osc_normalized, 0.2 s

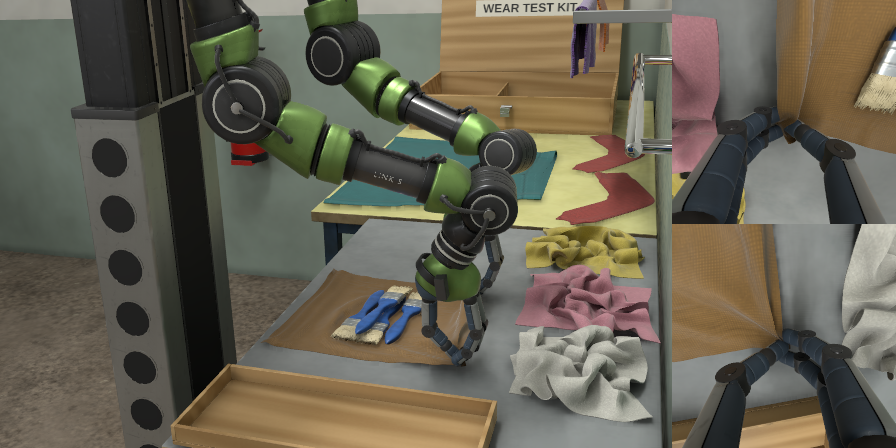R 432 -145 827, 13 0 -99, 99 -1 13, 0, tips 0 -4 145, 12 6 148, -12 0 145. L 418 102 827, 11 0 -99, -99 1 -11, 0, tips 0 6 146, 12 -4 147, -12 -6 147. Base. Camera 628 -1185 1405, -32 89 -34, 95 32 -5

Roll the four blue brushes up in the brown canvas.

[0.077, 0.004, -0.003, 0.002, -0.024, 0.013, 1.00, 0.000, 0.000, 0.000, 0.000, 0.000, 0.000, 0.000, 0.000, 0.000, 0.066, 0.005, -0.006, 0.000, -0.017, 0.001, 1.00, 0.000, 0.000, 0.000, 0.000, 0.000, 0.000, 0.000, 0.000, 0.000, 0.000, 0.000, 0.000]
